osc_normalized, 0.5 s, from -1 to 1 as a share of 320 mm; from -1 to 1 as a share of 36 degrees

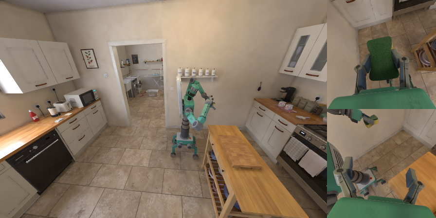R 318 -267 295, 35 71 -61, 72 -62 -31, 116. L 449 121 173, 72 0 -69, 0 -100 0, 46. Base. Camera -125 -1733 1008, -14 88 -46, 99 14 -4

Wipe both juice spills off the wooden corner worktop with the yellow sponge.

[0.000, -0.002, 0.000, 0.000, 0.000, 0.000, -1.00, 0.000, -0.001, 0.000, 0.000, 0.000, 0.000, 0.23, 0.000, -0.002, 0.000]
